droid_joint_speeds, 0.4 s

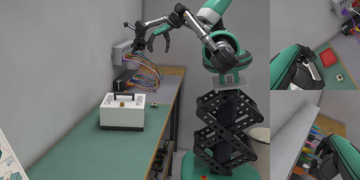R joints 129 -2 -114 66 -85 108 -24, 584 -30 220, 30 -3 -95, -8 -100 1, 4, tips 18 33 106, 18 60 107, 6 44 74, -10 40 66, -21 39 60. L joints -29 85 84 131 94 -96 36, 373 332 308, 0 0 -100, -100 0 0, 61, tips 15 -9 125, 21 -85 126, 4 -85 125, -12 -86 122, -27 -87 110. Torso joints 191. Base. Camera 185 1730 538, 21 -93 -30, -98 -22 1

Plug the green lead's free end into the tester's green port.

[-0.03, -0.01, 0.00, -0.03, 0.01, 0.00, -0.02, 0.96, 0.000, 0.000, 0.000, 0.000, 0.000, 0.000, 0.000, 0.000, 0.000, 0.000, 0.000, 0.000, 0.000, 0.000, 0.000, 0.00, 0.00, 0.00, 0.00, 0.00, 0.00, 0.00, 0.37, 0.000, 0.000, 0.000, 0.000, 0.000, 0.000, 0.000, 0.000, 0.000, 0.000, 0.000, 0.000, 0.000, 0.000, 0.000, 0.000, 0.000, 0.000, 0.000]
